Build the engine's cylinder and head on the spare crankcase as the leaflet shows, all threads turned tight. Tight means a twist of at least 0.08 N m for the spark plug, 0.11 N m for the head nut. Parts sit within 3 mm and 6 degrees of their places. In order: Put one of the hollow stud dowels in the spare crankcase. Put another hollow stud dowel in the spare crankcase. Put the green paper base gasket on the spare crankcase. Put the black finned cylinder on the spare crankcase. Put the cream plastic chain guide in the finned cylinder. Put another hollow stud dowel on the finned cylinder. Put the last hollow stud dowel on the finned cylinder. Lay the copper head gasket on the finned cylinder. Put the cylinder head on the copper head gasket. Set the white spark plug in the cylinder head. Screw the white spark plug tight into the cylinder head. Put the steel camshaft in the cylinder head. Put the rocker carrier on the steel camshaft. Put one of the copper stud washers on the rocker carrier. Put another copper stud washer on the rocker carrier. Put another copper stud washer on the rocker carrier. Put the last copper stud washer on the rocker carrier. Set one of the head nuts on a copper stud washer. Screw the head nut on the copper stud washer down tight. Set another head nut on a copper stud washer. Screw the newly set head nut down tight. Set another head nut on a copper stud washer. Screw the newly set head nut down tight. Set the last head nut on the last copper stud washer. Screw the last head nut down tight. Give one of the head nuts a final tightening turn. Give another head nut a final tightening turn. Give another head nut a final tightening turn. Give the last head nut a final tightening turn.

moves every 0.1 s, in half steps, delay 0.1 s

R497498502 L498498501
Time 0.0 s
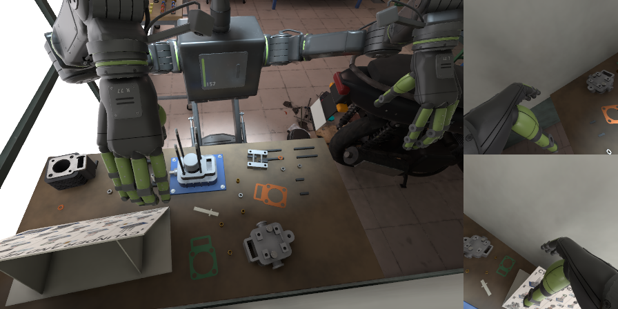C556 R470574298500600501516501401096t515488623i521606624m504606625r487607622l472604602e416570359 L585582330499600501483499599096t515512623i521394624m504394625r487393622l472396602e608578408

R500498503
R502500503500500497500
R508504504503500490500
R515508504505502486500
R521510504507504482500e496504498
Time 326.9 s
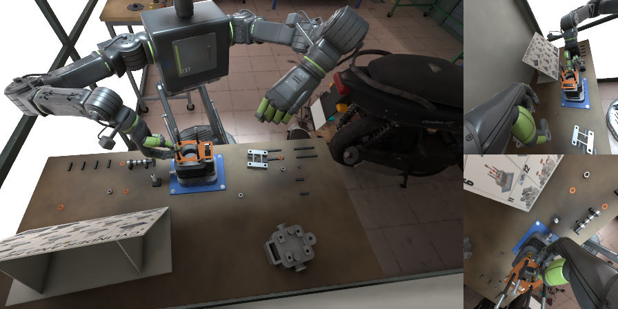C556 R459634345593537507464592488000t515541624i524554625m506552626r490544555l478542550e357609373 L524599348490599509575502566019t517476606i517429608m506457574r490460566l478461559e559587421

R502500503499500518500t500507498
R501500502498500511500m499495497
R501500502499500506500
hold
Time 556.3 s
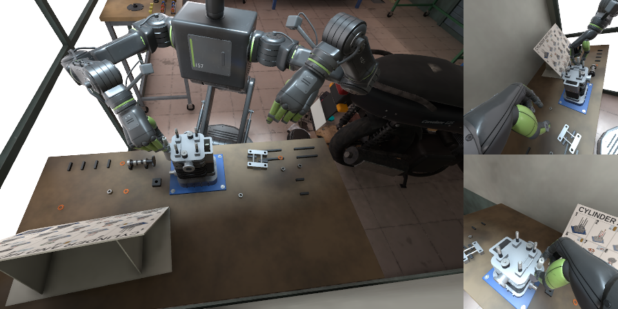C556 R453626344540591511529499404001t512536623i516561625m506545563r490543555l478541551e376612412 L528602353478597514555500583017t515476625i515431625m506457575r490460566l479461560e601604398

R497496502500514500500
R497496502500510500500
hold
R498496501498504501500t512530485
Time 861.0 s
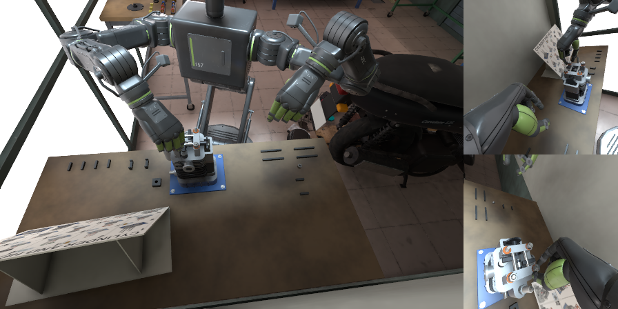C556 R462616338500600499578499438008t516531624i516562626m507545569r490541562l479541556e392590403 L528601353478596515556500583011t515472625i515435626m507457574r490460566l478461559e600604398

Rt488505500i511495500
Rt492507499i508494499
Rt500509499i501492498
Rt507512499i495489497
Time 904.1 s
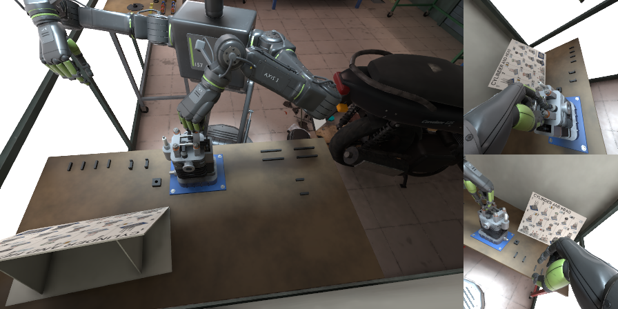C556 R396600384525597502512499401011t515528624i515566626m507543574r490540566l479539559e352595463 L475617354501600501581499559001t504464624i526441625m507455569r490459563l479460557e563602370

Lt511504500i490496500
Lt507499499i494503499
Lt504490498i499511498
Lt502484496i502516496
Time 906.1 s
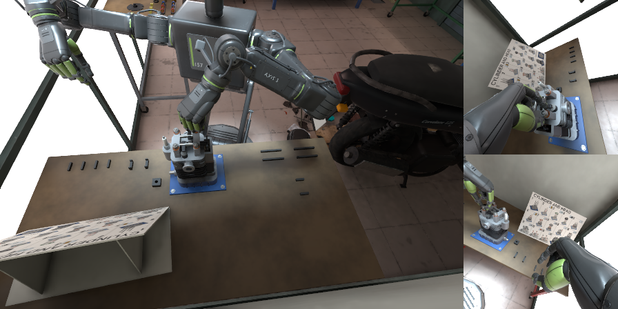C556 R396600384525597502512499401011t515528624i515566626m507543574r490540566l479539559e352595463 L475618354501600501581499559003t506465625i525439626m507455569r490459563l479460557e563602370

Lt509501499i492500499
Lt505494498i497507498
Lt502486497i502514497
Lt501484496i503517496
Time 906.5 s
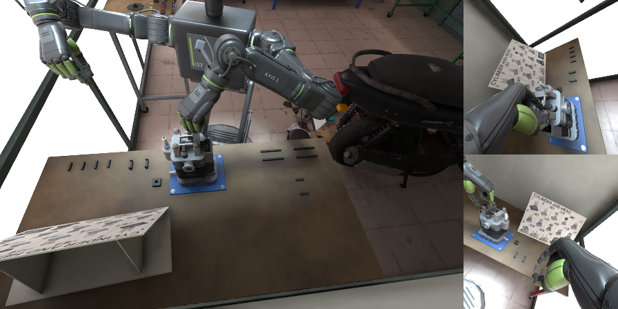C556 R396600384525597502512499401011t515528624i515566626m507543574r490540566l479539559e352595463 L475617355501600501581499559004t516466624i515439625m507455569r490459563l479460557e563602370

Lt497486496
Lt497486496i502516495
Lt498485496
Li503516494
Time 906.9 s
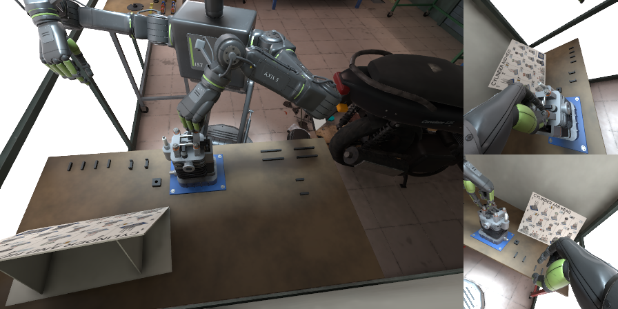C556 R396600384525597502512499401011t515528624i515566626m507543574r490540566l479539559e352595463 L475617355501600501581499559001t513464624i516441626m507455569r490459563l479460557e562602370

Lt500483495
Lt501483495i503516494
Lt502483496i502516494
Lt503483496
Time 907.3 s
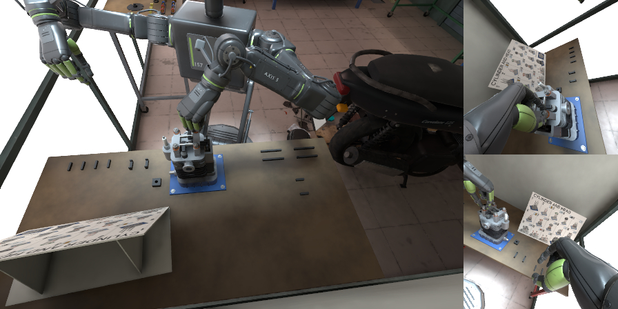C556 R396600384525597502512499401011t515528624i515566626m507543574r490540566l479539559e352595463 L475617355501600501581499559000t510463624i521442626m507455569r490459563l479460557e562602370

Li499516494
L503500500t497499500i502501500
Lt495502500i504499500
Lt496503500i504498500
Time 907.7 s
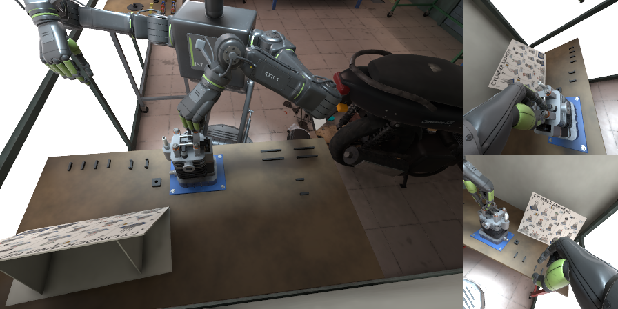C556 R396599384525597502512499401011t515528624i515566626m507543574r490540566l479539559e352595463 L475617355501600501581499559000t506461625i525443626m507455569r490459563l479460557e563602370

Lt501505500i500496500
Lt507506500i493494500
Lt512506500i489495500
Lt511503500i491498500
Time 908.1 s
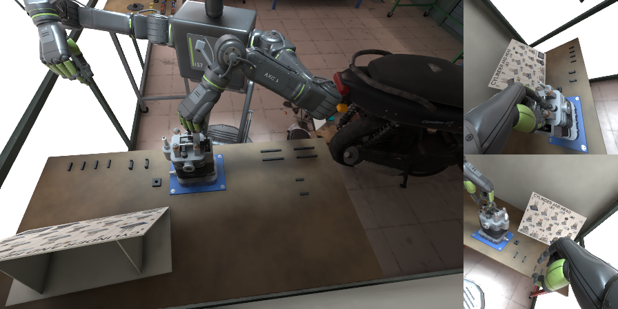C556 R396600384525597502512499401011t515528624i515566626m507543574r490540566l479539559e352595463 L475618354501600501581499559005t508466625i523438626m507455569r490459563l479460557e563602370

Lt506497499i495504499
Lt503489497i500512497
Lt501483496i502517496
Lt497485496i502516495
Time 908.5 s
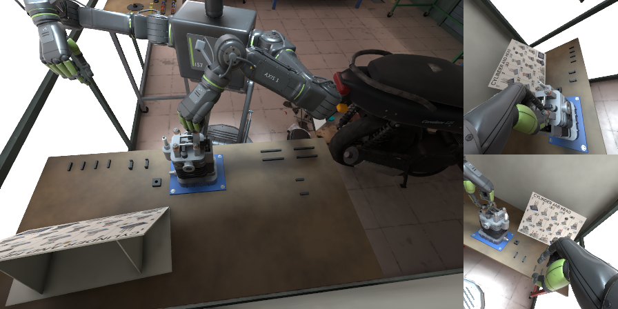C556 R396600384525597502512499401011t515528624i515566626m507543574r490540566l479539559e352595463 L475618354501600501581499559003t517465624i516440626m507455569r490459563l479460557e563602370

Li502516495
Lt497485495i503516494
Li504516494
Lt500484495
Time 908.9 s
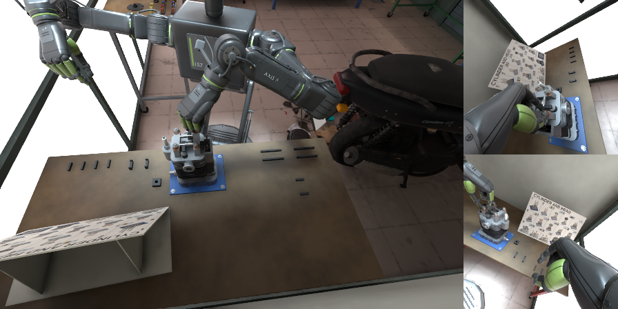C556 R396600384525597502512499401011t515528624i515566626m507543574r490540566l479539559e352595463 L475617355501600501581499559001t513464624i516441626m507455569r490459563l479460557e563602370

Lt501483495i503516494
Lt502483496
Lt503483496i501516494
Li500516495
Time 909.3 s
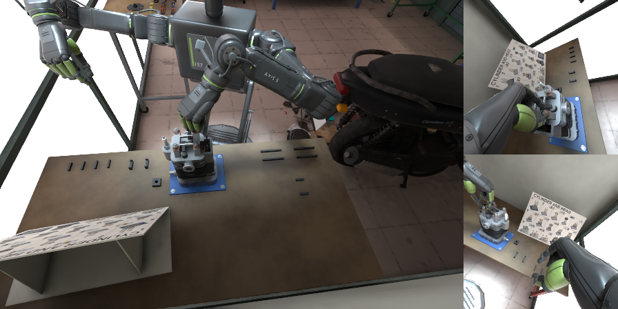C556 R396599384525597502512499401011t515528624i515566626m507543574r490540566l479539559e352595463 L475617355501600501581499559000t509462624i521442626m507455569r490459563l479460557e563602370

Lt497498500i503503500
Lt495501500i504500500
Lt495502500i504499499
Lt499504500i501498499
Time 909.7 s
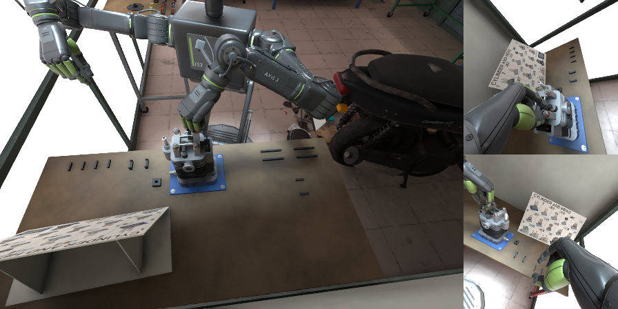C556 R396600384525597502512499401011t515528624i515566626m507543574r490540566l479539559e352595463 L475617354501600501581499559000t505462625i526443626m507455569r490459563l479460557e563602370

Lt505506500i496495500
L502498503t510506500i490494500
Lt511505500i489496500
Lt508500499i493501499
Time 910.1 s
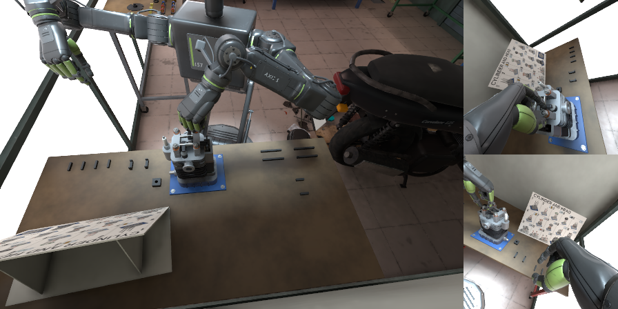C556 R396600384525597502512499401011t515528624i515566626m507543574r490540566l479539559e352595463 L475618355501600501581499559006t511468625i520437626m507455569r490459563l479460557e563602370

Lt504492498i498509498
Lt502485497i502515497
Lt501484496i503517496
Lt497485496
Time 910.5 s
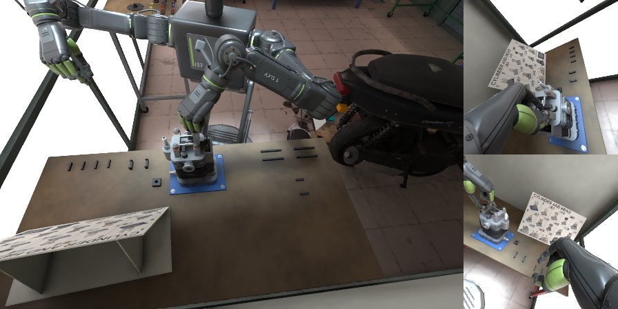C556 R396600384525597502512499401011t515528624i515566626m507543574r490540566l479539559e352595463 L475618354501600501581499559002t516465624i516440626m507455569r490459563l479460557e563602370

hold
Lt498485495i503516494
Lt500484495i503516494
Li503516494
